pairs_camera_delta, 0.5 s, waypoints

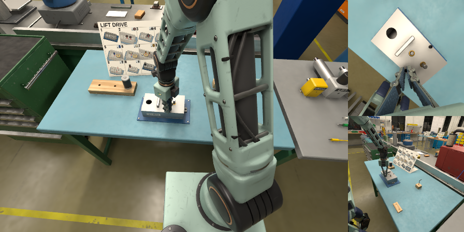R -29 -36 741, 0 54 84, 57 -69 44, 9. Base. Camera 692, 0 -54 -84

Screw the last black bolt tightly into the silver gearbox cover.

position x=+1 y=+1 z=+1 rotation rx=+0.1 ry=-6.6 rz=-10.3 grip=+15 | base forward=+1 left=+0 turn_left=+0.0
